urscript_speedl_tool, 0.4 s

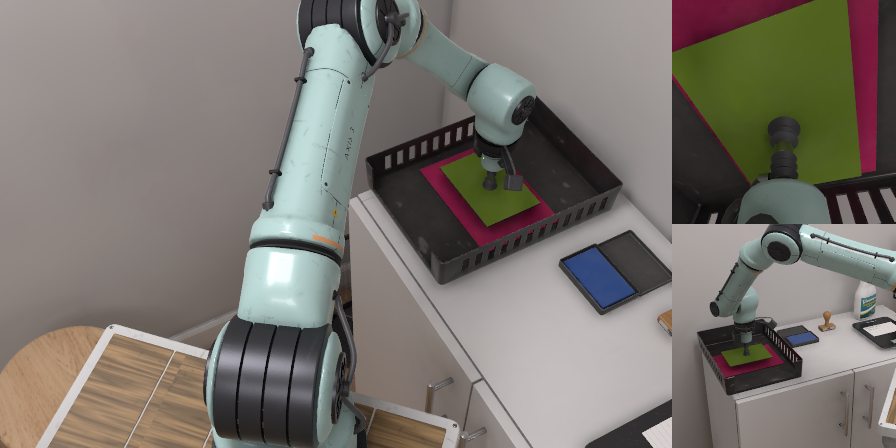R 222 1040 926, 1 100 1, -92 1 -39, 0. Camera 1068, -3 77 63, 100 4 0

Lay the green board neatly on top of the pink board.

speedl(in_tool([0.004, 0.000, 0.024, 0.00, 0.00, 0.00]), a=5)
rq_move(255)
